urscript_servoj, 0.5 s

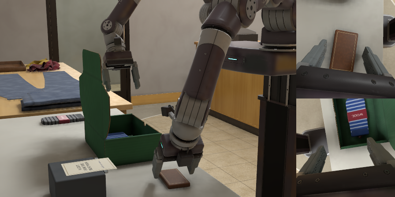R joints 8 21 53 71 -138 -48 -130, 460 -129 981, -1 50 -87, 100 0 -1, 94. L joints 28 68 28 53 -146 -57 -150, 462 285 830, -7 -56 -82, -99 11 1, 83. Torso joints 799. Base. Camera 856 1122 1204, -36 -91 -20, -93 37 -1
servoj([0.1317, 0.3742, 0.9307, 1.2325, -2.4085, -0.8364, -2.2674]) # right
rq_move(0) # right
servoj([0.4900, 1.1909, 0.4862, 0.9254, -2.5565, -0.9988, -2.6106]) # left
rq_move(30) # left
set_torso([0.799])
set_base([0.000, 0.000, 0.0000])

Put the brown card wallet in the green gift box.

servoj([0.1321, 0.3755, 0.9299, 1.2314, -2.4088, -0.8378, -2.2671]) # right
servoj([0.4883, 1.2328, 0.4785, 0.8968, -2.5527, -0.9937, -2.6143]) # left
rq_move(139) # left
set_base([0.000, 0.000, 0.0001])
